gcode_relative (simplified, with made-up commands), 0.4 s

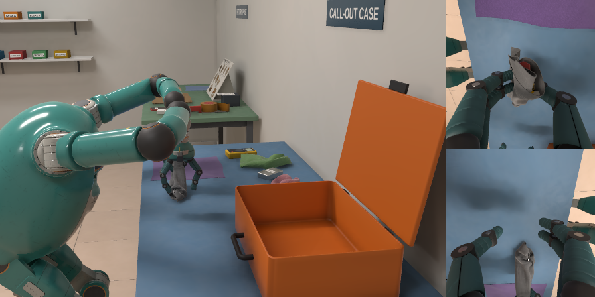R 419 -135 889, 0 0 -100, -100 0 0, 60, tips 0 -39 146, 12 38 147, -12 38 147. L 417 82 883, 0 0 -100, 100 0 0, 17, tips 0 18 144, 12 -17 146, -12 -15 146. Base. Camera 346 -1591 1419, 13 95 -27, 99 -14 -1

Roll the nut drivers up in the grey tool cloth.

T2 G91 G1 X16.7 Y6.5 Z-9.2 A0.0 B0.0 C0.0 S1.7
